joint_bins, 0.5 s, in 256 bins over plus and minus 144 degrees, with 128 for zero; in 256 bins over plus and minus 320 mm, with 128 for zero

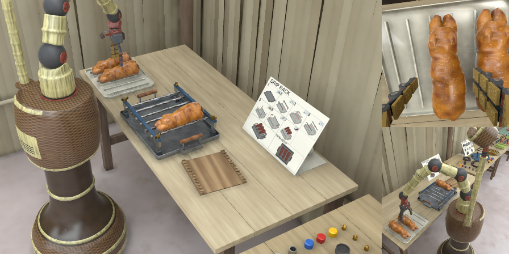R joints -19 23 36 86 0 36 43, 574 185 128, -1 0 -100, 41 91 -1, 98. Torso joints 282. Base. Camera -1076 -1767 1462, 62 53 -58, 65 -76 0

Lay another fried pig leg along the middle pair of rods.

128 135 130 125 128 122 128 190 128 128 128 128
